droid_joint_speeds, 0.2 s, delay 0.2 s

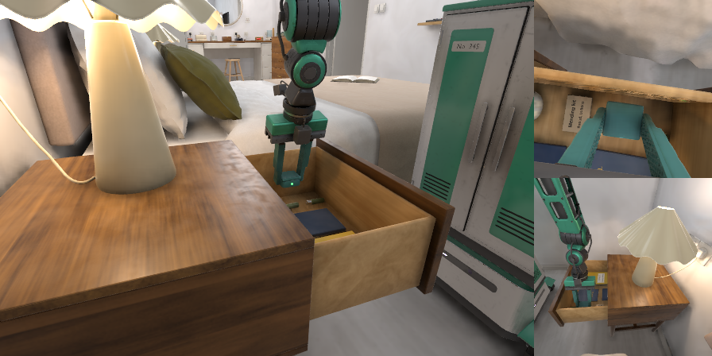R joints 11 73 9 106 23 -2 81, 747 -196 390, 0 -26 -97, -100 0 0, 49. Camera 1023 436 693, -30 -86 -41, -94 33 -1

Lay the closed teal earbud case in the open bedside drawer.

[0.01, 0.20, -0.04, -0.16, -0.03, -0.05, -0.03, 0.66]
